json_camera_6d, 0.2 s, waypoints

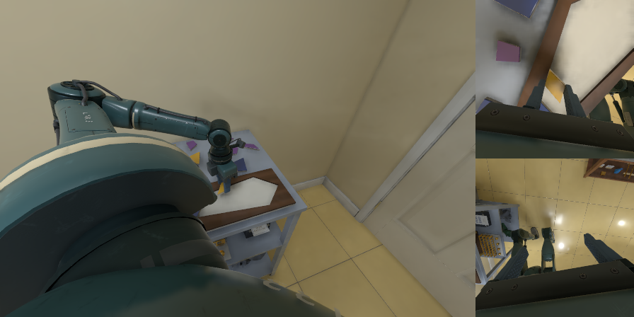R 393 230 45, 0 77 64, 62 51 -60, 110. L -49 92 589, 0 77 64, 53 54 -65, 37. Base. Head 52 40. Camera 501, 0 -77 -64
{"right": {"position": [0.393, 0.230, 0.045], "rotation": [0.784, -0.399, 0.475, 0.621, 0.505, -0.600], "gripper": 0.110}, "left": {"position": [-0.049, 0.092, 0.589], "rotation": [0.848, -0.342, 0.404, 0.529, 0.545, -0.650], "gripper": 0.037}, "base": [0.000, 0.000, 0.000], "head": [0.901, 0.699]}

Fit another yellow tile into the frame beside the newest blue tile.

{"right": {"position": [0.394, 0.230, 0.046], "rotation": [0.784, -0.399, 0.476, 0.621, 0.505, -0.600], "gripper": 0.110}, "left": {"position": [-0.048, 0.092, 0.589], "rotation": [0.848, -0.341, 0.405, 0.529, 0.545, -0.650], "gripper": 0.027}, "base": [-0.040, 0.005, 0.001], "head": [0.900, 0.699]}
